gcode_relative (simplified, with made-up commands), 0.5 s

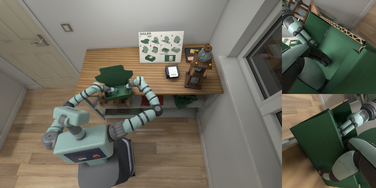R 528 -335 874, 37 4 -93, 1 100 5, 22, tips 13 26 103, 18 62 106, 3 61 105. L 516 -178 865, 24 -5 -97, 4 100 -4, 41, tips 10 -16 103, 16 -68 105, 3 -70 105. Base. Camera -166 -419 2001, 47 -1 -88, -16 -98 -8

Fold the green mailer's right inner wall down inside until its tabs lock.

T1 G91 G1 X0.0 Y-1.4 Z1.1 A4.3 B0.0 C0.1 S2.0
T1 M100 (thumb) 0.5 5.3 -1.9
T1 M100 (index) -0.7 -4.5 -1.6
T1 M100 (middle) 0.4 -2.8 -0.8
T2 G91 G1 X0.0 Y0.0 Z0.0 A0.0 B0.0 C0.0 S48.4
